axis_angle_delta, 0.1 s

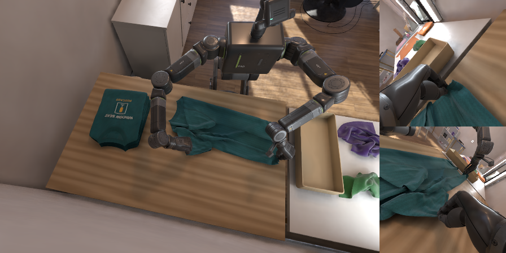R 535 -343 59, -1 8 -100, -16 98 8, 0, tips 14 43 124, 21 50 126, 2 48 125, -13 47 121, -28 49 109. L 578 156 56, 0 0 -100, -47 -88 0, 0, tips 14 -41 125, 21 -53 126, 4 -48 125, -12 -47 121, -27 -49 109. Base. Camera 861 -297 1070, -40 -2 -92, -3 100 -1

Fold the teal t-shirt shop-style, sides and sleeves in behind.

right position: -0.3 -0.2 1.3; rotation: -0.27 -0.11 -0.96 2.2; thumb: 0.6 3.4 -1.9; index: -0.3 -2.2 -1.1; middle: 0.3 -0.9 -0.5; ring: 0.0 0.0 0.0; little: 0.0 0.0 0.0
left position: 0.4 0.1 0.9; rotation: 0.13 0.14 -0.98 0.5; thumb: 0.5 -3.9 -2.1; index: -0.2 2.4 -1.1; middle: 0.1 0.9 -0.5; ring: 0.0 0.0 0.0; little: 0.0 0.0 0.0
base: 0.0 0.0 0.0
